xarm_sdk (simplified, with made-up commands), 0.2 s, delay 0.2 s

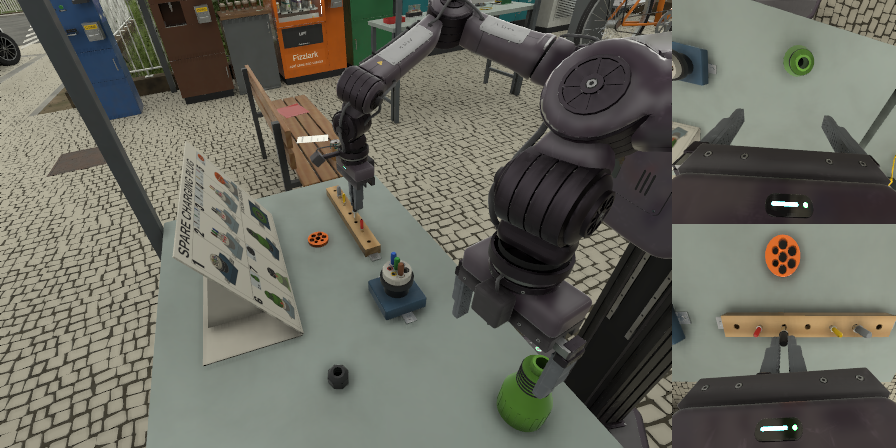R 533 -278 83, 0 0 -100, 29 -96 0, 10. L 444 220 204, 0 0 -100, -36 93 0, 110. Base. Camera 633 435 583, -5 -79 -62, -99 13 -9
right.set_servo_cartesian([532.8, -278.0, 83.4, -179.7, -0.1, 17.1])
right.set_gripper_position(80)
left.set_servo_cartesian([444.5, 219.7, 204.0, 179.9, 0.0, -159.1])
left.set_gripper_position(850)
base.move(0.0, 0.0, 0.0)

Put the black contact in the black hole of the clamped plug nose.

right.set_servo_cartesian([520.1, -226.5, 153.1, -179.7, 0.0, 17.1])
right.set_gripper_position(3)
left.set_servo_cartesian([443.9, 219.7, 204.3, 180.0, 0.1, -159.1])
base.move(0.0, 0.1, 0.0)
